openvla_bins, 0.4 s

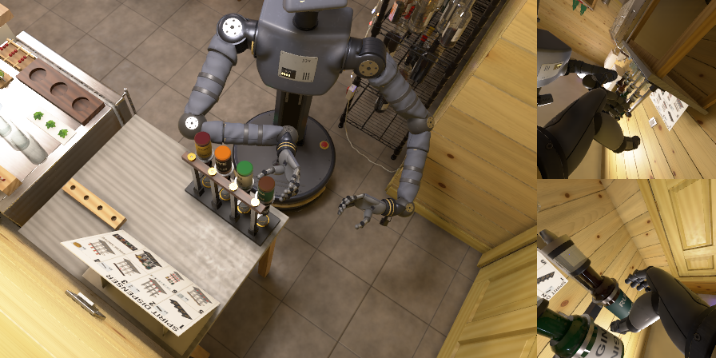R 10 22 1317, -63 43 -65, 71 65 -25, 80, tips 15 0 125, 21 95 126, 4 95 125, -13 95 122, -27 94 107. L 278 136 1509, -67 48 -57, 71 64 -30, 58, tips 15 -10 124, 21 -83 125, 4 -83 125, -12 -83 121, -27 -86 109. Base. Camera 1463, 4 -42 -91

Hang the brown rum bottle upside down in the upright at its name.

156 93 145 128 128 128 222 128 128 128 128 128 128 128 128 128 128 128 128 128 128 128 128 128 128 128 128 128 154 128 128 128 128 128 128 128 128 128 128 128 128 128 128 128 128 128 128
